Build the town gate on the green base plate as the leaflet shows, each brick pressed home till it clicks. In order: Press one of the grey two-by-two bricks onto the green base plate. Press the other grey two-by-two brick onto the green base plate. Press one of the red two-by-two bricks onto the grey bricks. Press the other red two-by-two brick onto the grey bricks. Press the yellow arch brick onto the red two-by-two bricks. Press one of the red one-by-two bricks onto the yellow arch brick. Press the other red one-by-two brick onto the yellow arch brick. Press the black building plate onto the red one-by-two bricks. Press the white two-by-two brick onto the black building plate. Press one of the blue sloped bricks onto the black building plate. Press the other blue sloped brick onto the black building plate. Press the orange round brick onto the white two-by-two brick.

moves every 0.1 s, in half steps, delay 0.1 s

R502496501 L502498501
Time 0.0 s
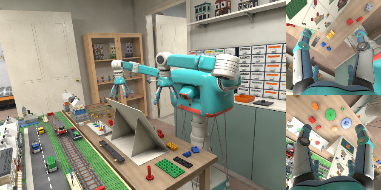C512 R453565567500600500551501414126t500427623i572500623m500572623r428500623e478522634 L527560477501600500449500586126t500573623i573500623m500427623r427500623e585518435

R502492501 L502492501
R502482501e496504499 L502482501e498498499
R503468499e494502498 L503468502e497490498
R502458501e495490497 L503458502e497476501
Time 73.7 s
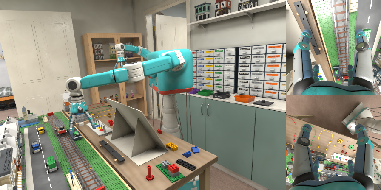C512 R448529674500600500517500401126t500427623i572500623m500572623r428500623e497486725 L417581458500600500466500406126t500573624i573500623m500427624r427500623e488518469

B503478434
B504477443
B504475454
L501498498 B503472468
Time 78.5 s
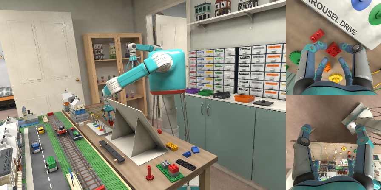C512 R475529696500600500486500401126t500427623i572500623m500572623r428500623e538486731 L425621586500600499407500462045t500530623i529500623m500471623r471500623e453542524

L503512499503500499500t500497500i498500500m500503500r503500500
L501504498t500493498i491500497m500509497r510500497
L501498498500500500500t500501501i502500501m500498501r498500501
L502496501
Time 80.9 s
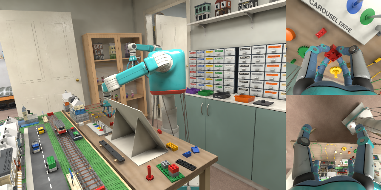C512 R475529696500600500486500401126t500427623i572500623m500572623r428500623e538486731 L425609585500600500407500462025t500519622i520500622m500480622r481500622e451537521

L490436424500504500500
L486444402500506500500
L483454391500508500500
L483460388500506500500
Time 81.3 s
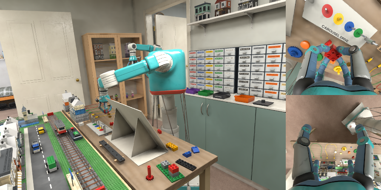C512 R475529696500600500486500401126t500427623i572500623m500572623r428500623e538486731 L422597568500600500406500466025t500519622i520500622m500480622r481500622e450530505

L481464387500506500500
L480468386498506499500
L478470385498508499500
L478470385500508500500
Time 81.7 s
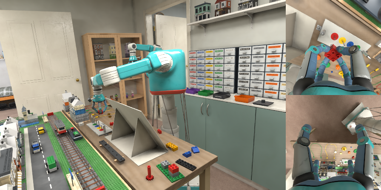C512 R475529696500600500486500401126t500427623i572500623m500572623r428500623e538486731 L418590543500600500404500471025t500519622i520500622m500480622r481500622e455523485

L478470385500506500500
L478472385500506500500
L475474385500506500500
L475480385498506499500
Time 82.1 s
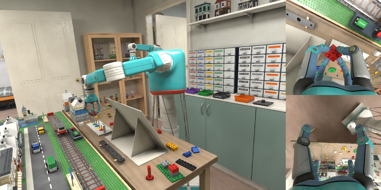C512 R475529696500600500486500401126t500427623i572500623m500572623r428500623e538486731 L413584518500600501403500476025t500519622i520500622m500480622r481500622e463517469

L473482384498506499500
L475486383499506502500
L476490384499508502500
L476494391
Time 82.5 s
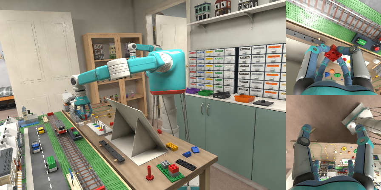C512 R475529696500600500486500401126t500427623i572500623m500572623r428500623e538486731 L407581492500600500402500480025t500519622i520500622m500480622r481500622e470513461

L477498401500504500500
L481502423
L488502446500502500500
L494500472
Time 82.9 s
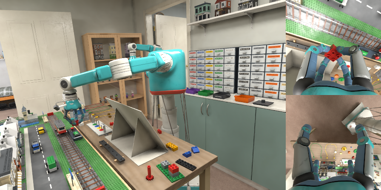C512 R475529696500600500486500401126t500427623i572500623m500572623r428500623e538486731 L403581472500600500401500483025t500519622i520500622m500480622r481500622e473513459

hold
hold
hold
hold
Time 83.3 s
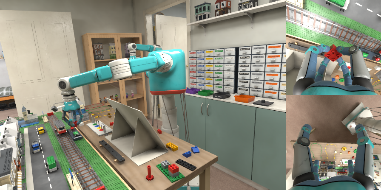C512 R475529696500600500486500401126t500427623i572500623m500572623r428500623e538486731 L402581470500600500401500483025t500519622i520500622m500480622r481500622e473513459

B500500503
B500500512
B500500526
R501496498 L505498496 B500500541
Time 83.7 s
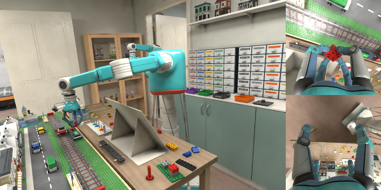C512 R473529695500600500488500401126t500427623i572500623m500572623r428500623e537486731 L404581468500600500402500482025t500519622i520500622m500480622r481500622e474513459

B500502552
R498498499 L501498498 B500503560
B500504567
L501498498 B500506572
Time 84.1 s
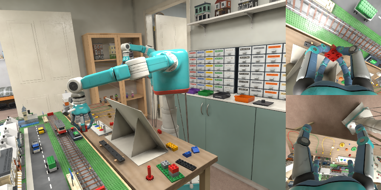C512 R457529684500600500504500400126t500427623i572500623m500572623r428500623e516486730 L425581449500600500406500466025t500519622i520500622m500480622r481500622e493513451

R501498498 B501508574
R499498497 B501510574
B500512570
L500498500 B499514561
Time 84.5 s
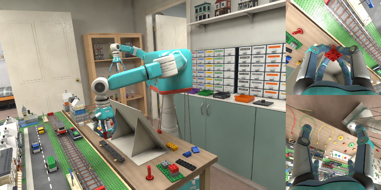C512 R436529663500600500526500404126t500427623i572500623m500572623r428500623e483487721 L459581427500600500416500446025t500519622i520500622m500480622r481500622e524513445

B498517553
B498519544
R500498500 L497500501 B497521536
B496522525
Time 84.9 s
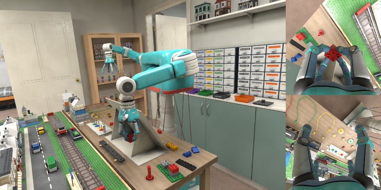C512 R423529646500600500541500409126t500427623i572500623m500572623r428500623e459487710 L484581417500600500426500433025t500519622i520500622m500480622r481500622e547513445

R502498504 L498496503 B496523514
hold
hold
hold
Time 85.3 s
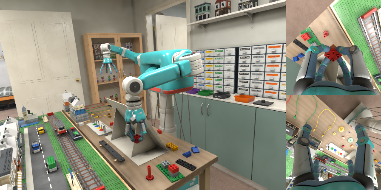C512 R421529643500600500544500410126t500427623i572500623m500572623r428500623e454486707 L488581415500600500428500431025t500519622i520500622m500480622r481500622e553513446

R502498501
hold
Lm500530480r530500480
hold
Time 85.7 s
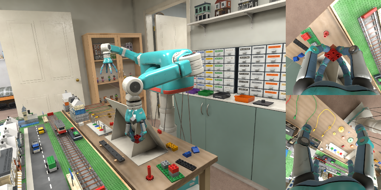C512 R422529643500600500544500410126t500427623i572500623m500572623r428500623e454486707 L488581415500600500428500431025t500519622i520500622m500480622r481500622e553513446

hold
L519512510500504500500 B500500500
L541528522500510500500
L558542529500516500500
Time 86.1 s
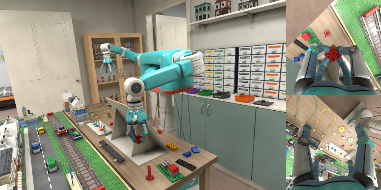C512 R421529643500600500544500410126t500427623i572500623m500572623r428500623e453486707 L490584417500600500426500433025t500519622i520500622m500480622r481500622e554513446

L571550535500520500500
L574556532499522502500
L569562529500524500500
L563570527500524500500
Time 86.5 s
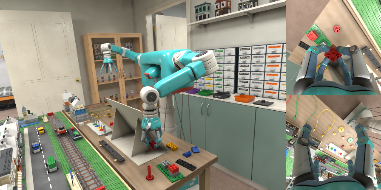C512 R422529644500600500544500410126t500427623i572500623m500572623r428500623e454486707 L506596424500600500417500445025t500519622i520500622m500480622r481500622e567513445

L559574527500522500500
L542562520500516500500
L518546509500508500500
L505526503500504500500
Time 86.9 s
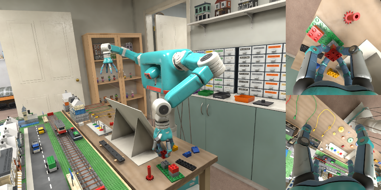C512 R422529644500600500544500410126t500427623i572500623m500572623r428500623e454486707 L516610429500600500410500457025t500519622i520500622m500480622r481500622e574516446

L502510501
hold
hold
hold
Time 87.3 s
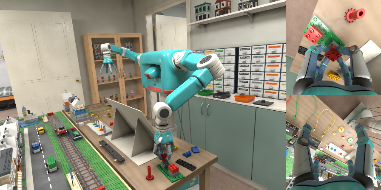C512 R422529644500600500544500410126t500427623i572500623m500572623r428500623e454486707 L516613429500600500409500458025t500519622i520500622m500480622r481500622e574518446

hold
hold
L503504502503500499500
L506512502503498499500
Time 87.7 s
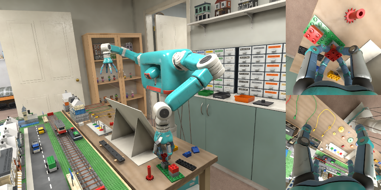C512 R422529644500600500544500410126t500427623i572500623m500572623r428500623e454486707 L516613429500600500409500458025t500519622i520500622m500480622r481500622e574518446

L506514502
L503512502
L502508501
L500506500
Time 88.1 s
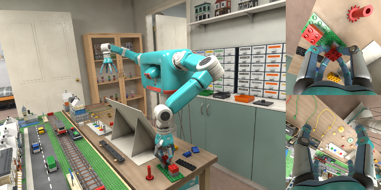C512 R422529643500600500544500410126t500427623i572500623m500572623r428500623e454486707 L517616430500600501410501457025t500519622i520500622m500480622r481500622e573520447

L500508500
L502512501
L502518501
L502522501
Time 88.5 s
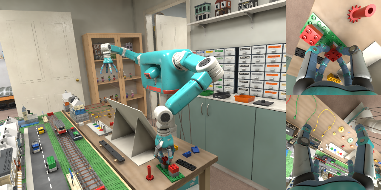C512 R422529644500600500544500410126t500427623i572500623m500572623r428500623e454486707 L517618430500600501410500457025t500519622i520500622m500480621r481500622e573521447

L502518501
hold
hold
L502510501t500489495i483500492m500517492r516500492
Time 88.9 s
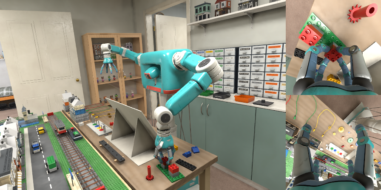C512 R422529644500600500544500410126t500427623i572500623m500572623r428500623e454486707 L517618430500600500410500457025t500519622i520500621m500480621r481500621e573522447

L502502501t500501500i499500500m500501500r501500500
L502498501t500501500i501500500m500499500r499500500
L502496501t500502500i502500500m500498500r498500500
L502492501t500503500i503500500m500497500r497500500
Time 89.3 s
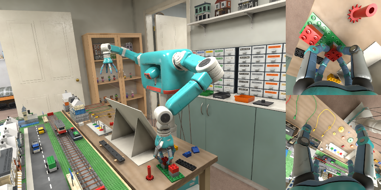C512 R422529643500600500544500410126t500427623i572500623m500572623r428500623e454486707 L517618430500600501410501457029t500521622i521500622m500479622r479500622e573521447

L502484501500502500500t500499500i499500500m500501500r501500500
L506464499500510500500t500508500i508500500m500492500r491500500
L515446496498520499500t500518501i517500501m500483501r482500501
L532432495497536498500t500521501i521500501m500479501r478500501
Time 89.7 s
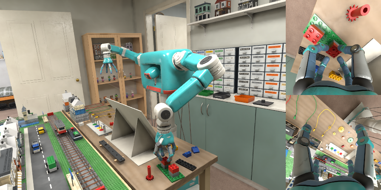C512 R422529643500600500544500410126t500427623i572500623m500572623r428500623e454486707 L518614430500600501408501460034t500524622i524500622m500476622r477500622e574519447

L547428498497550498500t500515501i516500501m500484501
L558436514497556498500
L563448535496558499500t500503500
L556462556496558499500i502500500m500498500r498500500
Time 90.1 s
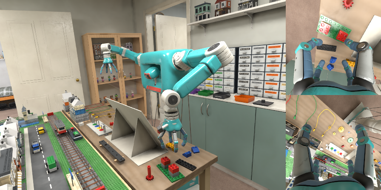C512 R422529643500600500544500410126t500427623i572500623m500572623r428500623e454486707 L529599431501600497400501498075t500545624i544500623m500456623r456500623e584506448

L546476576496558499500
L529492586496558499500
L513504590496558499500
L500512591497558501500
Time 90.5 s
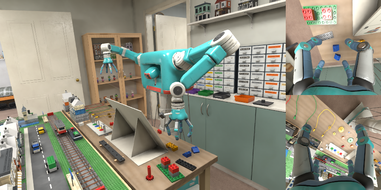C512 R422529644500600500544500410126t500427623i572500623m500572623r428500623e454486707 L537595448499600493409502542077t500546623i545500623m500455623r455500623e592494453

L492520588497556501500
L486534582496556502500
L483544573496552502500
L489546550499536502500e474554485
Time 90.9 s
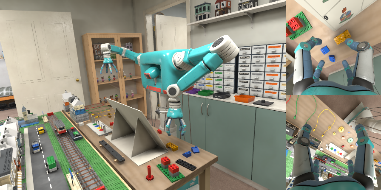C512 R422529644500600500544500410126t500427623i572500623m500572623r428500623e454486707 L534601466495600492435503576077t500546623i545500623m500455623r455500623e590500451

L494542527499516502500
L497524512
L501508503500500500500
hold
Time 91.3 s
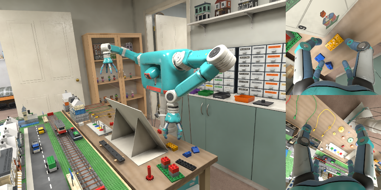C512 R422529643500600500544500410126t500427623i572500623m500572623r428500623e454486707 L533609472493599492445503583077t500546623i545500623m500455623r455500623e586510449

hold
hold
hold
L499516502
L498536503
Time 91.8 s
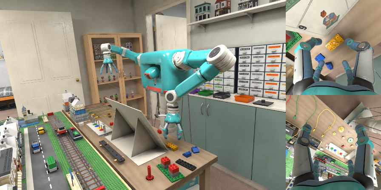C512 R422529643500600500544500410126t500427623i572500623m500572623r428500623e454486707 L533609472493599492445503583077t500546623i545500623m500455623r455500623e586510449

L498546503
L499546502
L499540502
L500532500
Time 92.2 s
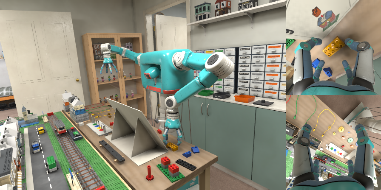C512 R422529643500600500544500410126t500427623i572500623m500572623r428500623e454486707 L532618472493599492445503583077t500546623i545500623m500455623r455500623e584518448

L500522500
L502512501
L500504500
L500500500
